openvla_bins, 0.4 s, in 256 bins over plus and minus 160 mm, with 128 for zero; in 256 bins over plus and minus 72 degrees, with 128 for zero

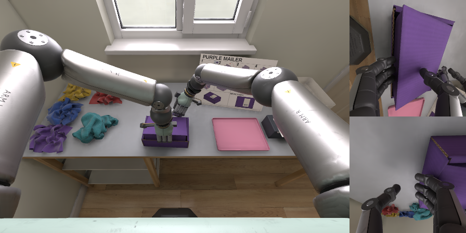R 3 -36 846, -46 54 70, 1 80 -60, 30, tips 0 -25 145, 23 24 147, 0 23 147, -23 23 147. L -45 73 716, 0 36 93, 0 -93 36, 50, tips 0 35 145, 23 -33 147, 0 -33 147, -23 -33 147. Base. Head 0 52. Camera 1480, 0 -61 -79

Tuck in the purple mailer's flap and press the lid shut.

129 127 129 128 129 129 70 128 126 128 128 130 127 128 130 128 128 130 128 127 137 128 128 129 130 155 128 139 128 128 117 127 128 115 127 128 112 128 128 128 128 128 128
